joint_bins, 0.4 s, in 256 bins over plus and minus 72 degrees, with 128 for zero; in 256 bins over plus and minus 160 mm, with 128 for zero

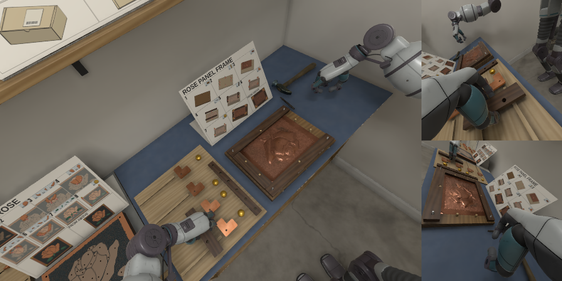R joints 33 32 -6 88 63 -86 -50, 682 -345 905, 0 0 -100, 53 85 0, 11, tips 24 36 133, 26 81 135, 8 54 93. L joints 35 71 -49 96 109 -58 -80, 504 412 837, 0 -2 -100, -11 99 -2, 35, tips 22 -30 153, 30 -85 154, 5 -86 154. Torso joints 556. Base. Camera 341 328 1607, 52 -16 -84, -52 -84 -16

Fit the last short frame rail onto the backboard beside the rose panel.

128 128 128 128 128 128 128 24 128 128 128 128 128 128 128 128 128 130 132 130 134 128 125 134 43 128 128 128 128 128 128 128 128 128 128 128 128 128
